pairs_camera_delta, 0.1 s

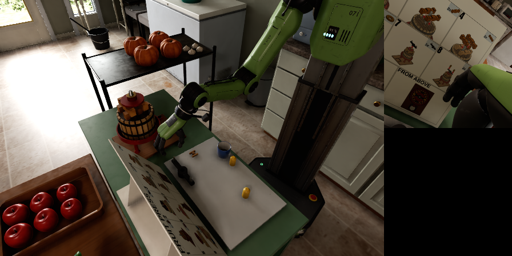R -75 74 842, 0 72 69, -88 32 -34, 52, tips 15 13 124, 24 80 125, 6 81 125, -10 40 66. Base. Camera 771, -2 -73 -68

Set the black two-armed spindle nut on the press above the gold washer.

position x=+27 y=+33 z=+9 rotation rx=+0.0 ry=-2.9 rz=-3.4 grip=+1 thumb thumb_x=+0 thumb_y=+0 thumb_z=+0 index index_x=+0 index_y=+0 index_z=+0 ring ring_x=+0 ring_y=+0 ring_z=+0 | base forward=+0 left=+0 turn_left=+0.0
